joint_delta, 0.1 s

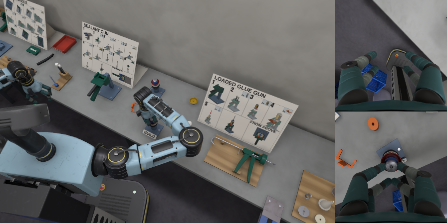R joints 78 69 -85 123 83 -87 -166, 396 -251 120, 0 0 -100, -76 -65 0, 19, tips 18 -17 131, 19 18 131, -19 7 127, -19 -6 127. L joints 122 74 -121 114 -82 87 -32, 421 328 191, 0 0 -100, 34 -94 0, 59, tips 19 37 131, 19 -38 131, -19 -37 131, -19 37 131. Torso joints 656. Base. Camera -160 -485 1180, 50 12 -86, 15 -99 -5

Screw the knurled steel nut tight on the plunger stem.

R503496499497502499553485t500510496i500483494m500496498r500504499 L500500500500500501500499t500500500i500500500m500500500r500500500 B500500500
